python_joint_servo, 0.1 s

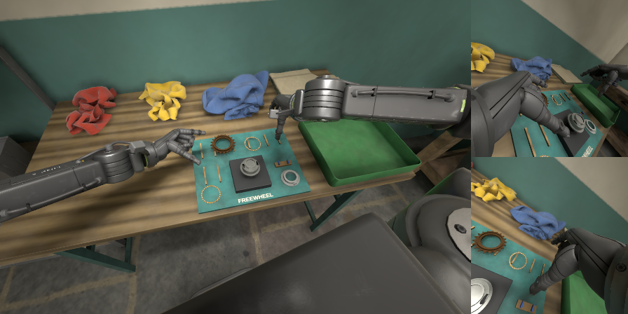R joints 83 82 -91 138 41 -68 86, 451 -287 162, 15 11 -98, 95 -30 11, 61, tips 13 -11 103, 13 89 104, 5 37 63, -8 34 56, -18 33 51. L joints 78 36 -105 101 10 7 139, 467 -73 139, -40 -84 -36, -91 42 0, 61, tips 13 11 103, 13 -89 104, 5 -37 63, -8 -33 56, -18 -33 50. Torso joints 702. Base. Head -23 54. Camera 120 -30 562, 53 -23 -81, -39 -92 0
right.servo_j([1.449, 1.438, -1.596, 2.401, 0.715, -1.188, 1.499])
right.gripper.move(0.061)
right.move_thumb(0.013, -0.011, 0.103)
right.move_index(0.013, 0.089, 0.104)
right.move_middle(0.005, 0.037, 0.063)
right.move_ring(-0.008, 0.034, 0.056)
right.move_little(-0.018, 0.033, 0.051)
left.servo_j([1.357, 0.624, -1.840, 1.770, 0.182, 0.119, 2.433])
left.gripper.move(0.061)
left.move_thumb(0.013, 0.011, 0.103)
left.move_index(0.013, -0.089, 0.104)
left.move_middle(0.005, -0.037, 0.063)
left.move_ring(-0.008, -0.033, 0.056)
left.move_little(-0.018, -0.033, 0.050)
torso.move(0.702)
base.move(0.000, 0.000, 0.000)
head.move(-0.399, 0.949)

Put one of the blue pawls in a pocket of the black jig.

right.servo_j([1.402, 1.468, -1.637, 2.385, 0.762, -1.184, 1.295])
right.gripper.move(0.060)
right.move_thumb(0.013, -0.010, 0.103)
right.move_middle(0.006, 0.036, 0.063)
right.move_little(-0.018, 0.033, 0.050)
left.servo_j([1.356, 0.623, -1.840, 1.769, 0.182, 0.121, 2.433])
left.move_thumb(0.013, 0.010, 0.103)
left.move_ring(-0.009, -0.033, 0.056)
